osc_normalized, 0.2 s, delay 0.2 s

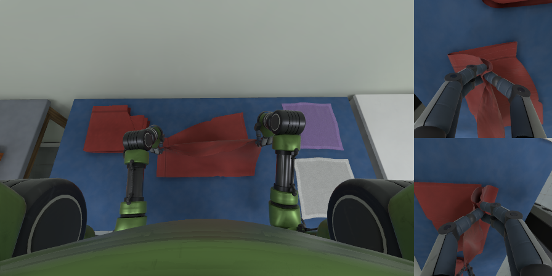R 404 -214 1000, -12 0 -99, -96 -26 11, 0, tips 0 -7 144, 12 3 146, -12 2 146. L 411 213 901, -3 0 -100, 97 -26 -2, 0, tips 0 10 144, 12 -2 146, -12 -3 146. Base. Head 0 66. Camera 90 0 1735, 41 0 -91, 0 -100 0

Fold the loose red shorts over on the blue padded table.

[0.136, 0.010, -0.029, 0.000, 0.054, 0.000, 1.00, 0.000, 0.000, 0.000, 0.000, 0.000, 0.000, 0.000, 0.000, 0.000, 0.027, 0.003, -0.015, -0.001, 0.067, 0.000, 1.00, 0.000, 0.000, 0.000, 0.000, 0.000, 0.000, 0.000, 0.000, 0.000, 0.000, 0.000, 0.000, 0.000, 0.000]
